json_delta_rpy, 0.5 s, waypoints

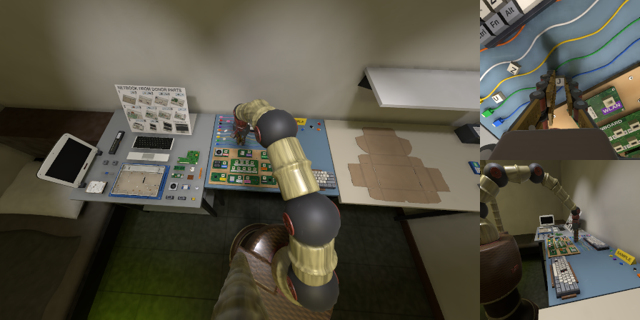R 547 481 26, 0 0 -100, -9 -100 0, 14. Base. Camera 34 227 915, 40 20 -90, 46 -89 0

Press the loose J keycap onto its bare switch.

{"arm": {"position": {"x": -0.1, "y": -1.4, "z": 26.9}, "rotation": {"roll": 0.0, "pitch": 0.0, "yaw": 1.0}, "grip": 0.07}, "base": {"forward": 0.1, "left": 0.0, "turn_left": 0.0}}
